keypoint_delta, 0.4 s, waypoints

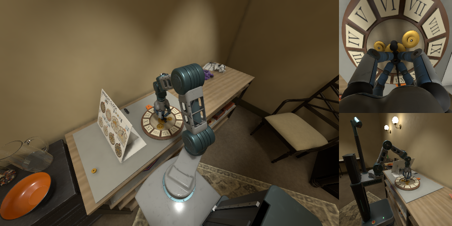R -54 656 571, 0 100 0, -98 0 21, 22, tips 0 -20 157, 21 0 158, 0 21 157, -21 0 158. Base. Head -41 48. Camera 1565, 0 74 67, 100 0 0

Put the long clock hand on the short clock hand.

R500500500481501505517501497t500506498i492500497m500492497r508500497 B500500500
